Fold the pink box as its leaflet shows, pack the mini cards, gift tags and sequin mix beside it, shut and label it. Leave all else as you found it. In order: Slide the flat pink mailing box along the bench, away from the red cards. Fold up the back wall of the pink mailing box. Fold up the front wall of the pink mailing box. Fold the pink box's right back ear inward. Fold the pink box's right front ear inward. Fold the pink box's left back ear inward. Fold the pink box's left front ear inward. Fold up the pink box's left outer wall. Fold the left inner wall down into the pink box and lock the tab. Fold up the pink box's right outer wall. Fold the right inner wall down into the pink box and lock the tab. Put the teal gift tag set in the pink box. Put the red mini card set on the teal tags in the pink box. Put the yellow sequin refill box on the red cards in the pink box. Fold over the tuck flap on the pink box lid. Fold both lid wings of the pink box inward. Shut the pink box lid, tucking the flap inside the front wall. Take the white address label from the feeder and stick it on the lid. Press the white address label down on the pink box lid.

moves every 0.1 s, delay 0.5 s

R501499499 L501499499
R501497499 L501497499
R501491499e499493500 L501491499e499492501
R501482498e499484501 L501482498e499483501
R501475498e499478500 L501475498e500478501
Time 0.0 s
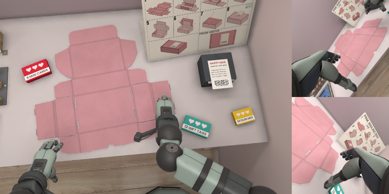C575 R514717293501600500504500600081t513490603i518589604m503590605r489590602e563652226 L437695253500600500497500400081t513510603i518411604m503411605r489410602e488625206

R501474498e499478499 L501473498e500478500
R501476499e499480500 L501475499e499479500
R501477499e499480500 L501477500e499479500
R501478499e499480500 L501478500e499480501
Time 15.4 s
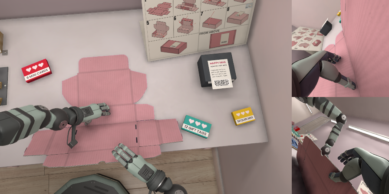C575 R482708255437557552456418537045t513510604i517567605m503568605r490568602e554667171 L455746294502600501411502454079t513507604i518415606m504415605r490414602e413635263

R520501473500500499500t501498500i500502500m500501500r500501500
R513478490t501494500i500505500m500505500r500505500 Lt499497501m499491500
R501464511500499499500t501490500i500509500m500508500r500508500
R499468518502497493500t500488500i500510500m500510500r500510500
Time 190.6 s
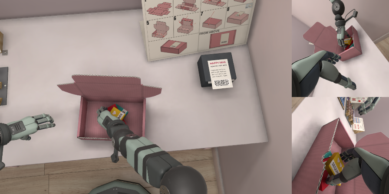C575 R471737291518594529415500553070t513498604i517582605m503579605r490580603e519636237 L413718278512599507414514451080t513507604i518415605m503414605r489414602e343667211

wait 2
R501494498
R501486498
R501472499 L501499498
R501462499
R501472498
hold
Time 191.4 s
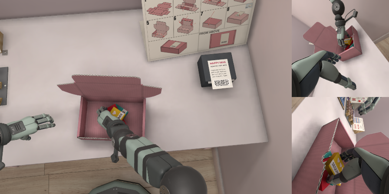C575 R471737291518594529415500553068t513499604i517579606m503579605r490580603e519635237 L413718278512599507414514451080t513507604i518415605m503414605r489414602e343667211

hold
hold
hold
R501492499
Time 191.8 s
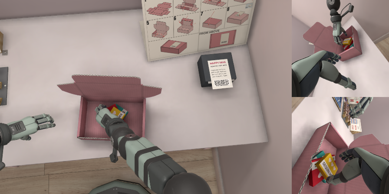C575 R471725291518594529415500553068t513499604i517579606m503579605r490580603e520627232 L413718278512599507414514451080t513507604i518415605m503414605r489414602e343668211

R501485499
R501488499
hold
hold
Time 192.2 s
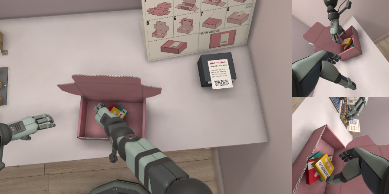C575 R471724291518594529415500553068t513499604i517579606m503579605r490580603e520627232 L413718278512599507414514451080t513507604i518415605m503414605r489414602e343667211

hold
hold
B499500500
B492497502
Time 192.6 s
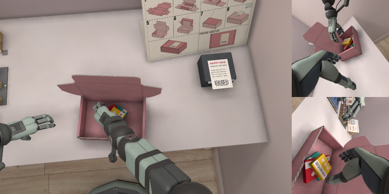C575 R471720291518594529415500553068t513499604i517579606m503579605r490580603e520624230 L413718278512599507414514451080t513507604i518415605m503414605r489414602e343667211

B479491505
B465485508
B454480510
B449478511
